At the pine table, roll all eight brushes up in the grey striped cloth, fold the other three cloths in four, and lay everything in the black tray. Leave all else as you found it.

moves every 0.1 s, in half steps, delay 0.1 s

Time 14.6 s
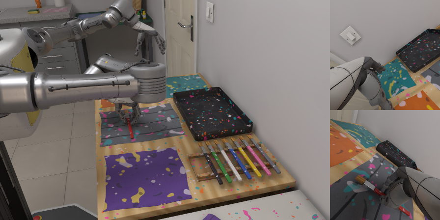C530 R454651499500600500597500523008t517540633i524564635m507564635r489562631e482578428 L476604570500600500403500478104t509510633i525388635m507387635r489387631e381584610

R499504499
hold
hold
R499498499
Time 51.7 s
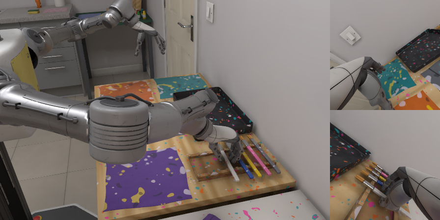C530 R542649434517598504596482520015t516533635i525569635m506559636r489564631e474567354 L476604570500600500403500478104t509510633i525388635m507387635r489387631e380584610

Rt501511498i500496499
Rt502515496i499493498m500499498r500498499
Rt501511497m500496497
Rt500508498m500492496
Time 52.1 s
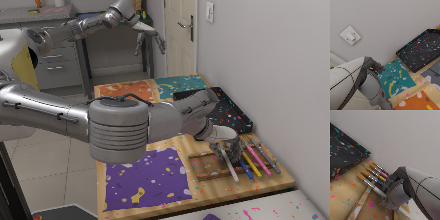C530 R542649434517598504596482520009t516538634i524565635m507561636r489563631e474567354 L476604570500600500403500478104t509510633i525388635m507387635r489387631e380584610

Rt500508498i500497499m499491496
Rt500508498
Rt500509498m499492497
Rt500509497
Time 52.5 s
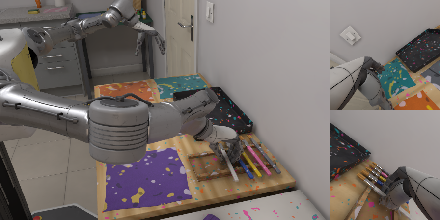C530 R542649434517598504596482520008t516537634i524563634m506560636r489562631e474567354 L476604570500600500403500478104t509510633i525388635m507387635r489387631e380584610

Rt500509497m500493497
Rt500509497
Rt500509498
Rt500509498
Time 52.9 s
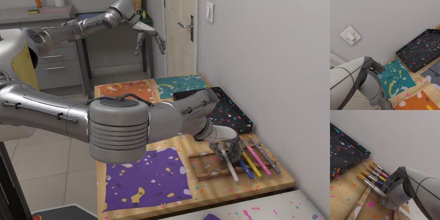C530 R542649434517598504596482520008t516537634i524563634m506560636r489562631e474567354 L476604570500600500403500478104t509510633i525388635m507387635r489387631e380584610

R497492500t499509498
R497486500t499509497
R496478498t499509497
R493472498t499509497i500499500
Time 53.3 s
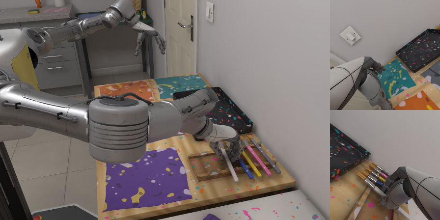C530 R542647434517598504596482520008t516537634i524563634m507560636r489562631e473566354 L476604570500600500403500478104t509510633i525388635m507387635r489387631e380584610

R493466498t499509497
R493466498t499509497
R492470500t499509497i500498499
R490476501t499509497
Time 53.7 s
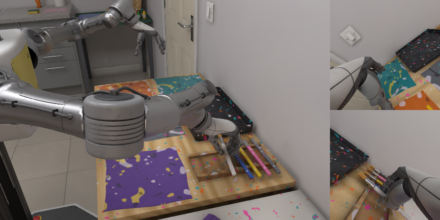C530 R541641434517598504596482520008t516537634i524564634m506560636r489562630e472563353 L476604570500600500403500478104t509510633i525388635m507387635r489387631e380584610

R484480504t499509497
R477486508t499509498
R466488513500500503500t499509498
R454488522t498509498
